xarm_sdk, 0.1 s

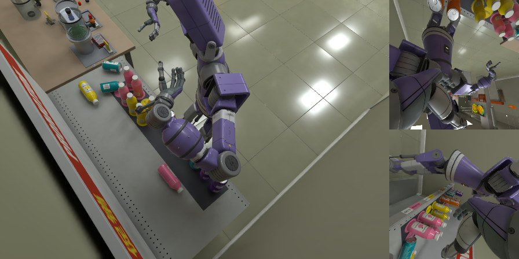R 255 -394 220, 75 55 -36, -60 80 0, 77, tips 15 1 124, 21 93 126, 4 93 126, -12 94 121. L 220 101 506, -13 -93 35, 59 21 78, 77, tips 15 -1 125, 21 -92 125, 4 -93 126, -12 -93 122. Base. Camera 317 678 1214, -17 -39 -90, -97 25 7
right.set_servo_cartesian([254.8, -394.3, 219.9, -179.5, 69.0, -143.0])
right.set_gripper_position(686)
right.move_thumb(14.8, 0.5, 124.4)
right.move_index(20.9, 92.9, 125.6)
right.move_middle(3.7, 93.1, 125.7)
right.move_ring(-12.2, 93.5, 121.2)
left.set_servo_cartesian([220.2, 101.4, 505.7, 66.0, 31.5, -21.0])
left.set_gripper_position(679)
left.move_thumb(15.3, -0.9, 124.6)
left.move_index(21.1, -92.5, 125.3)
left.move_middle(3.8, -92.6, 125.7)
left.move_ring(-12.0, -92.7, 121.5)
base.move(0.0, 0.0, 0.0)

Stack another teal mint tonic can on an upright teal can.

right.set_servo_cartesian([252.9, -394.6, 220.2, -179.4, 69.1, -142.9])
right.set_gripper_position(689)
right.move_thumb(14.4, 0.2, 124.3)
right.move_index(20.9, 93.5, 125.5)
right.move_middle(3.8, 93.6, 125.7)
right.move_ring(-12.1, 93.9, 121.6)
left.set_servo_cartesian([217.7, 100.9, 506.1, 66.1, 31.4, -20.9])
left.move_thumb(15.4, -1.1, 124.7)
left.move_index(21.1, -92.3, 125.3)
left.move_middle(3.9, -92.8, 125.7)
left.move_ring(-12.0, -92.9, 121.5)
base.move(-13.5, -3.8, 3.5)
